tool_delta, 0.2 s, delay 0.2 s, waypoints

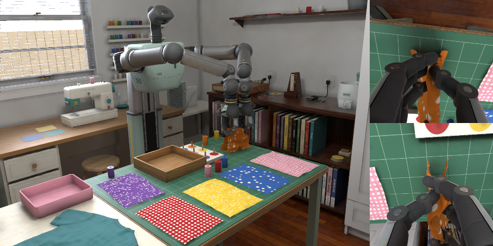R 213 509 1619, -1 100 0, -69 0 73, 0, tips 0 3 142, 23 -3 145, 0 21 146, -23 11 146. L 302 529 1718, 0 100 -1, 70 0 -72, 0, tips 0 6 147, 23 0 145, 0 -11 149, -23 0 145. Base. Camera 624, -1 27 96, 100 4 0

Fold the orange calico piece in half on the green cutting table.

R500496486500500499501t500500500i500500500m500500500r500500500 L499505475500500495500t500488495i500499500m500510497r500500500 B500500500
